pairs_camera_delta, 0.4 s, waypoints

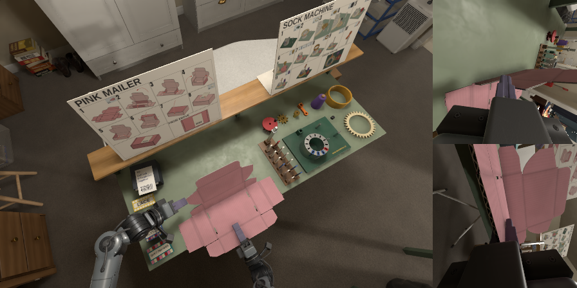R 86 363 869, -46 -80 39, -3 -43 -90, 7. L -133 233 789, 58 -15 80, 64 -52 -56, 0. Base. Head 0 68. Camera 943, 0 -38 -93

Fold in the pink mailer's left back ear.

R: position x=+1 y=+1 z=+0 rotation rx=-0.2 ry=+0.0 rz=+0.0 grip=-7 | L: position x=-11 y=+26 z=+49 rotation rx=-0.1 ry=+0.1 rz=+0.0 grip=+1 | base forward=+0 left=+0 turn_left=+0.0 | head pan=+0.1 tilt=+0.0
